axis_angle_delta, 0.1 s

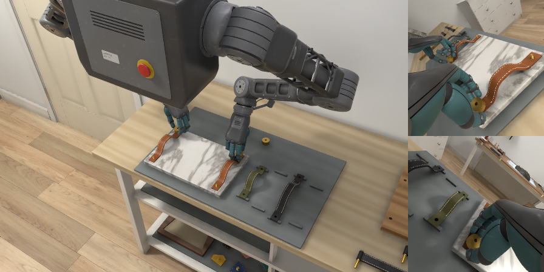R 221 -124 54, 0 1 -100, -99 -11 0, 31, tips 15 24 124, 24 70 126, 6 69 126, -10 40 66. L 219 135 54, 1 1 -100, 21 98 1, 29, tips 15 -25 124, 24 -69 125, 6 -69 125, -10 -41 65. Base. Camera -665 -621 1094, 59 43 -69, 54 -84 -6

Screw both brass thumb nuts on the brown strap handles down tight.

right position: 0.0 0.0 0.0; rotation: -0.02 -0.01 1.00 26.2; gripper: 3.0; thumb: 0.0 0.0 0.0; index: 0.0 -0.1 0.0; middle: 0.0 0.0 0.0; ring: 0.0 0.0 0.0
left position: -0.1 -0.2 0.0; rotation: -0.03 -0.01 1.00 19.9; thumb: 0.0 0.0 0.0; index: 0.0 0.0 0.0; middle: 0.0 0.0 0.0; ring: 0.0 0.0 -0.1
base: 0.0 0.0 0.0
